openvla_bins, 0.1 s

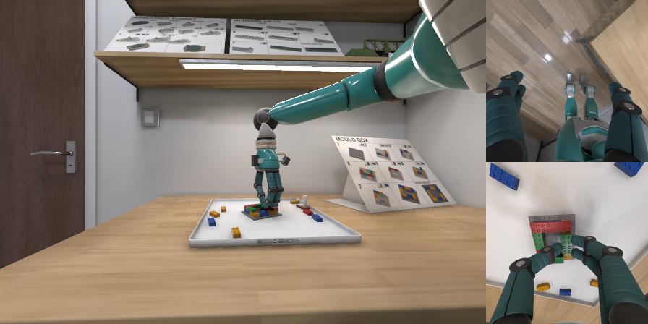R 68 113 470, 1 100 -1, 45 -1 -89, 12, tips 0 -15 145, 12 14 147, -12 13 146. L -377 -59 59, 0 100 0, 70 0 72, 126, tips 0 75 145, 12 -74 147, -12 -74 147. Base. Head -46 0. Camera 160, 0 -100 0

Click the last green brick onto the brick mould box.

128 130 128 128 128 128 0 128 128 128 128 128 128 128 128 128 128 128 128 128 128 128 255 128 128 128 128 128 128 128 128 128 128 128 128 128 128
